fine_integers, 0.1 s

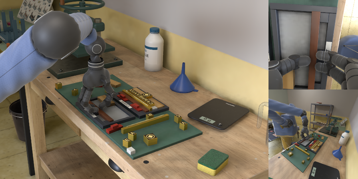R 488 -538 910, 2 0 -100, -86 50 -1, 11, tips 0 -18 159, 15 15 160, -15 15 161. Base. Camera -680 -1281 1626, 81 41 -42, 45 -89 1
48764,-53844,91040,-15583,27086,-75,1059,0,-1774,15912,1517,1540,16006,-1517,1529,16057,0,0,0

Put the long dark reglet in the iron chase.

48720,-53876,90889,-15588,27084,-61,1198,0,-1871,15907,1517,1643,16006,-1517,1632,16056,-3,-3,-3
